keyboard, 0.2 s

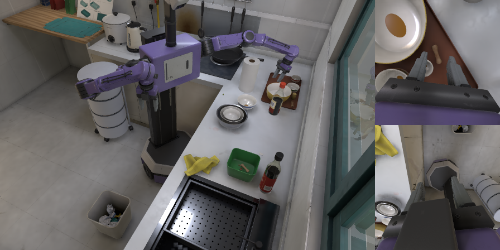R -178 823 956, 0 100 0, -98 0 17, 60. L 669 1035 1542, -30 95 -12, -37 -1 93, 43. Base. Camera 1899, 1 70 71, 100 -2 0

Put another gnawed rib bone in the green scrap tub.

L> f2
